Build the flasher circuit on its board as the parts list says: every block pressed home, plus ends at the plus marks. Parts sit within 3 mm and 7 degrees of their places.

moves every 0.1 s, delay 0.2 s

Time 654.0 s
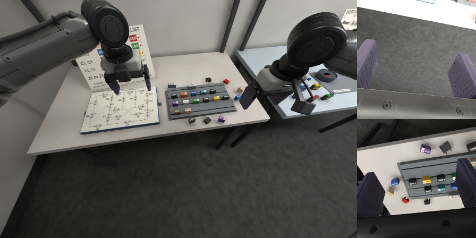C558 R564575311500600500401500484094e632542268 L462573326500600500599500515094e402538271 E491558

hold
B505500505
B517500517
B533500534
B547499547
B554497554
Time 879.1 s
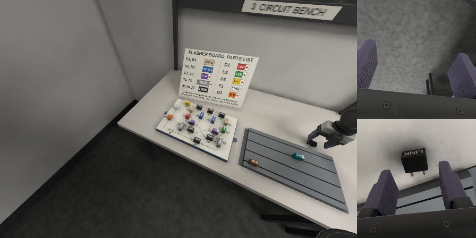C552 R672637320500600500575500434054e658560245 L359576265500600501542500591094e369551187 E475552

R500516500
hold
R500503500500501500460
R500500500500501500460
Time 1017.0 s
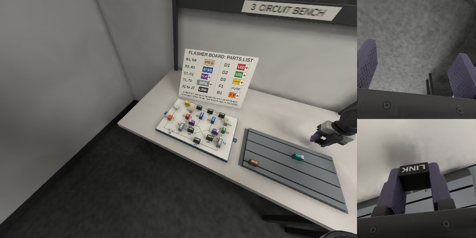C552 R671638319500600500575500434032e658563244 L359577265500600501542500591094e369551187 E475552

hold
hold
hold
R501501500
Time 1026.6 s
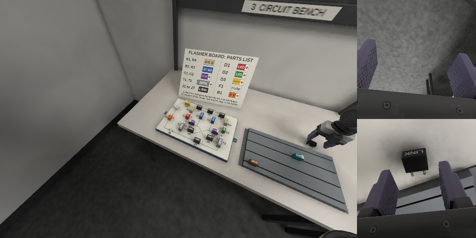C552 R671636320500600500575500434055e658562243 L359576265500600501542500591094e369551187 E475552

R500515500
R500508500
R500503500500500499460
R500500500500500499460
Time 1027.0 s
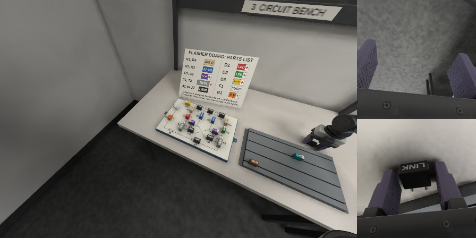C552 R671643320500600500574500433047e658564246 L359576265500600501542500591094e369551187 E475552

R500500500500500500462
hold
R500499499
R500494499
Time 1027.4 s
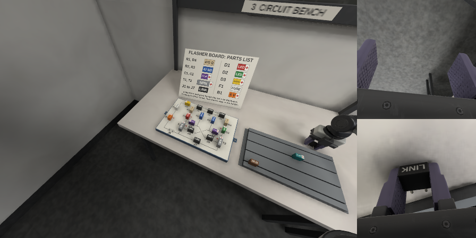C552 R671644320501600500574500433032e658564246 L359576265500600501542500591094e369551187 E475552

R499488499
R499477499e502499491
R500469499
R501473500500499500500
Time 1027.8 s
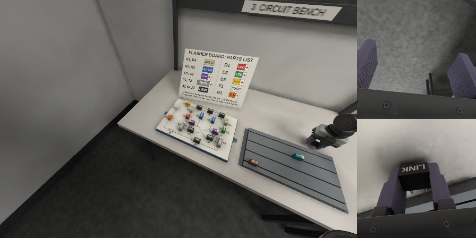C552 R671638319501600500574500433032e659563244 L359576265500600501542499591094e369551186 E475552

R501487501
R500509501
R500526501
R500527500
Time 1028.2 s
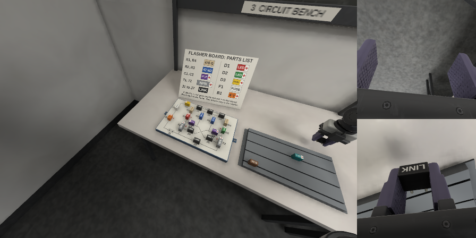C552 R672635321501600500574500433032e658565243 L359580270500600501543500590094e368554191 E475552

R500518500
R500508500
hold
hold
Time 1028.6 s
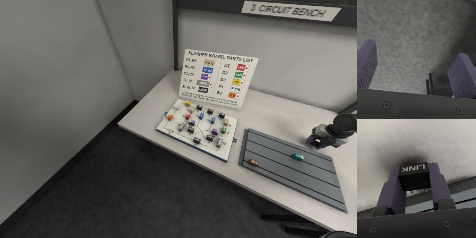C552 R671644321501600500574500433032e658567247 L359580270500600501543500590094e368554191 E475552

R500501499
R500503500
R501504500
R501505501
R500505501
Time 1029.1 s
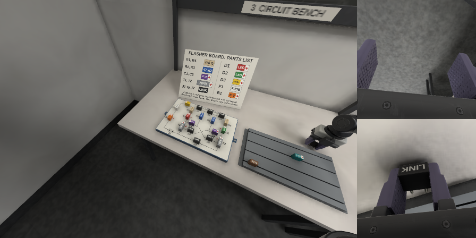C552 R672645321501600500574500433032e658567247 L359580270500600501543500590094e368554191 E475552

hold
R500501500
hold
hold
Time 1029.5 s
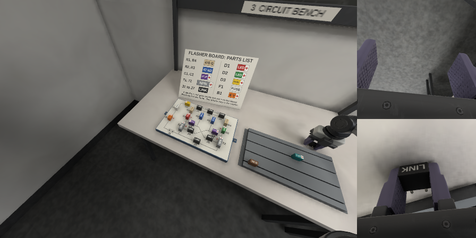C552 R672647321501600500574500433032e658567248 L359580270500600501543500590094e368554191 E475552

R500500500500500500510
hold
hold
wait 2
R500496500
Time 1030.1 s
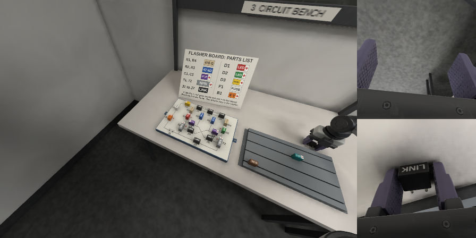C552 R672647321501600500574500433042e658567248 L359580270500600501543500590094e368554191 E475552

R500490500
R500479500
R500466500500500500513
R500467500
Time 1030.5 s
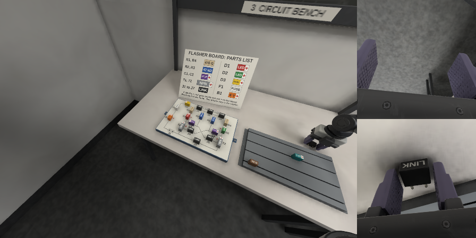C552 R672642321501600500574500433042e658566246 L359580270500600501543500590094e368554191 E475552

R499479499
R499496499
R500508500
R500511500
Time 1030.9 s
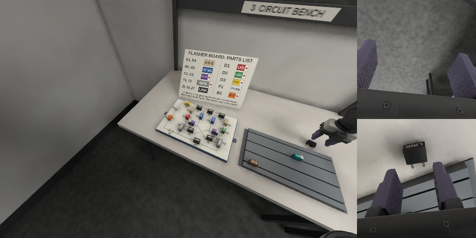C552 R671633321501600500574500433048e658564243 L359580270500600501543499590094e368554191 E475552

hold
hold
hold
hold
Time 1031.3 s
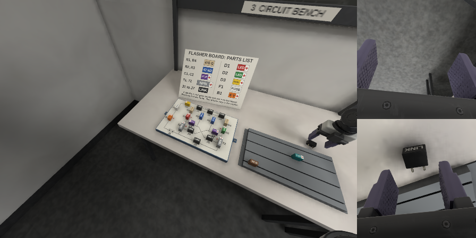C552 R672636321501600500574500433055e658565244 L359580270500600501543500590094e368554191 E475552

R500505501500500500492
R501511501
R501518501
R500521500
R500520500
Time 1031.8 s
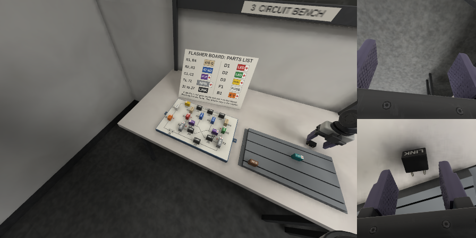C552 R672640321501600500574500433053e658566246 L359580270500600501543500590094e368554191 E475552

R500515500
R500508500
R500503500500500500460
R500500500500500500460e500502497
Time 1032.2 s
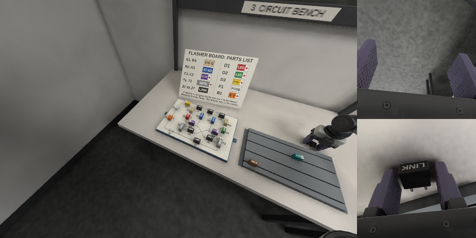C552 R672646321501600500574500433047e658567248 L359580270500600501543500590094e368554191 E475552

R500500500500500500462e500502497
Re500501498
R500499500
R500495499
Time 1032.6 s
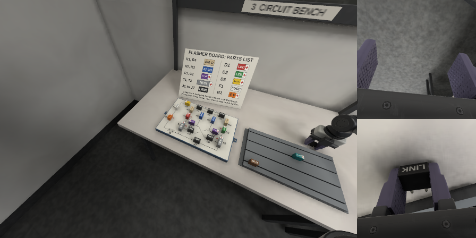C552 R671643320501600500575500434032e658564246 L359576265500600501542500591094e369551187 E475552

R499488499
R499477499
R500469499
R500473500
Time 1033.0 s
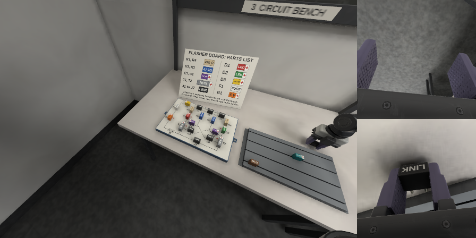C552 R671639319501600500575500434032e659563244 L359577265500600501542500591094e369551187 E475552

R500486501
R500509501
R500527500
R500528500
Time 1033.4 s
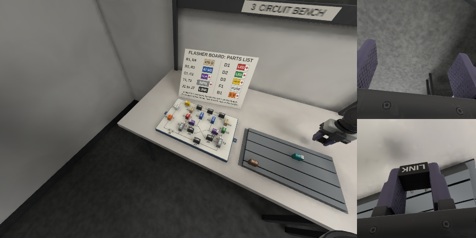C552 R671633320501600500575500434032e659562243 L359577265500600501542500591094e369551186 E475552

R500518500
R500508500
hold
hold
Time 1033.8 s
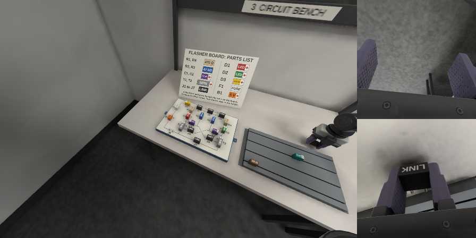C552 R671641320501600500575500434032e658563245 L359577265500600501542500591094e369551187 E475552

hold
R500501500
R500503501
R500505501
R500505501
R500504500
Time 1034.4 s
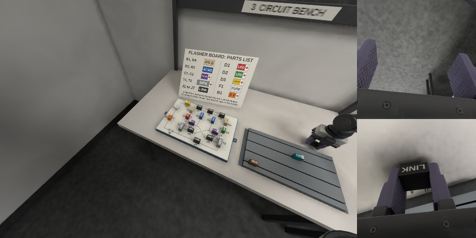C552 R671642320501600500575500434032e658564246 L359577265500600501542500591094e369551187 E475552

hold
R500501500
hold
hold
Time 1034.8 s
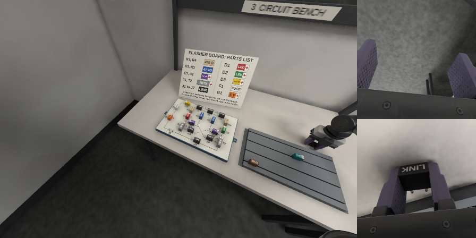C552 R671644320501600500575500434032e658564246 L359577265500600501542500591094e369551186 E475552

R500500500500500500510
hold
hold
hold
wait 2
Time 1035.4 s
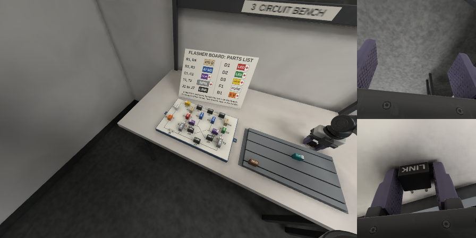C552 R671644320501600500575500434042e658564246 L359577265500600501542500591094e369551187 E475552

R500498500
R500492500
R500482500
R500469500e501496488
R500465500500500500513e501496487
